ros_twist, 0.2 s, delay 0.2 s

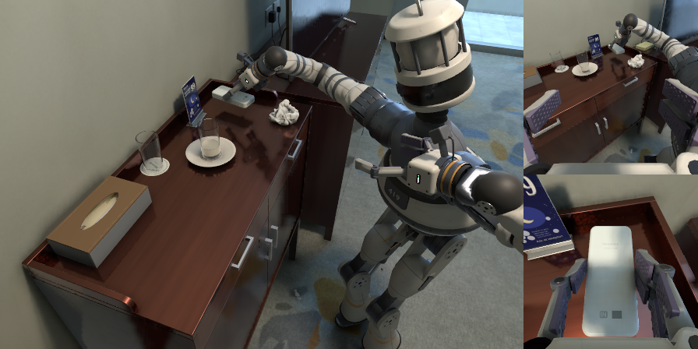R 331 -574 73, 39 -60 -70, -84 -54 0, 62. L 255 72 242, 17 -95 -28, -99 -16 -6, 120. Camera 718 515 709, -31 -68 -66, -91 41 0

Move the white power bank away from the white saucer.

right_twist: {linear: {x: 0.012, y: 0.172, z: -0.007}, angular: {x: 0.01, y: -0.04, z: -0.24}}
right_gripper: {position: 0.053}
left_twist: {linear: {x: 0.000, y: 0.000, z: 0.000}, angular: {x: 0.00, y: 0.00, z: 0.00}}
left_gripper: {position: 0.120}
